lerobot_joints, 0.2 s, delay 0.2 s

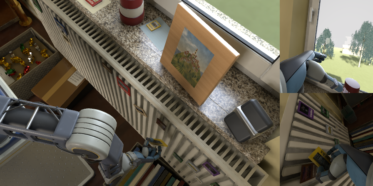R joints 55 82 -6 102 136 71 -46, 592 -500 766, 97 25 2, 18 -65 -73, 28, tips 13 12 91, 13 68 92, 5 37 55, -8 35 49. L joints 1 -17 8 131 15 -18 48, 648 57 1368, 74 -54 -39, -67 -66 -34, 81, tips 13 10 103, 18 -89 104, 3 -89 105, -11 -90 102. Torso joints 596. Camera 385 -621 1682, 30 32 -90, 73 -69 0
{"right_j1.pos": 54.7, "right_j2.pos": 81.7, "right_j3.pos": -6.2, "right_j4.pos": 101.7, "right_j5.pos": 135.8, "right_j6.pos": 71.5, "right_j7.pos": -46.2, "right_grip.pos": 35, "right_thumb_x.pos": 13.5, "right_thumb_y.pos": 11.7, "right_thumb_z.pos": 91.4, "right_index_x.pos": 12.8, "right_index_y.pos": 67.6, "right_index_z.pos": 92.0, "right_middle_x.pos": 5.4, "right_middle_y.pos": 36.9, "right_middle_z.pos": 55.4, "right_ring_x.pos": -8.4, "right_ring_y.pos": 35.0, "right_ring_z.pos": 49.4, "left_j1.pos": 0.7, "left_j2.pos": -16.8, "left_j3.pos": 7.8, "left_j4.pos": 130.7, "left_j5.pos": 14.7, "left_j6.pos": -18.3, "left_j7.pos": 48.2, "left_grip.pos": 100, "left_thumb_x.pos": 12.6, "left_thumb_y.pos": 10.3, "left_thumb_z.pos": 103.3, "left_index_x.pos": 17.8, "left_index_y.pos": -89.0, "left_index_z.pos": 104.3, "left_middle_x.pos": 3.4, "left_middle_y.pos": -89.5, "left_middle_z.pos": 105.3, "left_ring_x.pos": -10.6, "left_ring_y.pos": -90.1, "left_ring_z.pos": 102.1, "t1.pos": 596.3}

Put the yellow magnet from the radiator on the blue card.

{"right_j1.pos": 51.4, "right_j2.pos": 73.8, "right_j3.pos": -10.1, "right_j4.pos": 114.3, "right_j5.pos": 132.9, "right_j6.pos": 82.2, "right_j7.pos": -63.2, "right_grip.pos": 16, "right_thumb_x.pos": 13.5, "right_thumb_y.pos": 23.7, "right_thumb_z.pos": 88.4, "right_index_x.pos": 14.9, "right_index_y.pos": 54.7, "right_index_z.pos": 88.9, "right_middle_x.pos": 5.4, "right_middle_y.pos": 37.9, "right_middle_z.pos": 53.7, "right_ring_x.pos": -8.4, "right_ring_y.pos": 36.0, "right_ring_z.pos": 47.6, "left_j1.pos": 0.7, "left_j2.pos": -16.8, "left_j3.pos": 7.8, "left_j4.pos": 130.7, "left_j5.pos": 14.7, "left_j6.pos": -18.3, "left_j7.pos": 48.2, "left_grip.pos": 100, "left_thumb_x.pos": 12.6, "left_thumb_y.pos": 10.3, "left_thumb_z.pos": 103.3, "left_index_x.pos": 17.8, "left_index_y.pos": -89.0, "left_index_z.pos": 104.3, "left_middle_x.pos": 3.4, "left_middle_y.pos": -89.5, "left_middle_z.pos": 105.3, "left_ring_x.pos": -10.6, "left_ring_y.pos": -90.1, "left_ring_z.pos": 102.1, "t1.pos": 596.3}
